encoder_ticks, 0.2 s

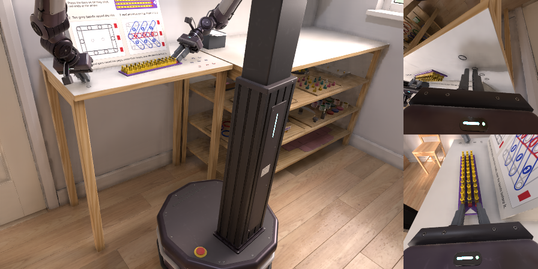R joints 28 14 -2 18 -77 -19 132, 430 -120 820, 0 82 -58, 100 0 1, 27. L joints 14 56 -60 71 -18 18 44, 432 307 817, 42 -53 -74, 68 72 -13, 8. Torso joints 923. Base. Camera -565 760 1216, 58 -63 -51, -71 -70 7
2363,2203,2030,2255,1173,1835,3546,27,2208,2688,1367,2850,1845,2248,2546,8,923,0,0,2048

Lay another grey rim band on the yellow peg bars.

2359,2200,2023,2250,1194,1830,3539,27,2177,2697,1371,2889,1910,2195,2515,9,922,0,0,2048
